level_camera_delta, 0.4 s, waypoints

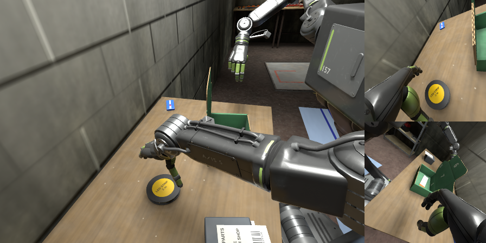R 247 382 904, 0 100 -1, -37 -1 -93, 34, tips 15 22 124, 24 71 125, 7 72 125, -10 40 66, -22 39 60. L -76 443 411, 0 100 -1, 57 -1 -82, 96, tips 14 26 114, 21 -120 115, 4 -121 116, -13 -122 112, -28 -115 94. Base. Camera 1356, -4 56 83, 100 6 0

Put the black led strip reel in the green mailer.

R500500500500500500501t500500500r500500500l500500499 L473505518500498501500t501500500i500500500m500500500r500500500l499497497 B500500500
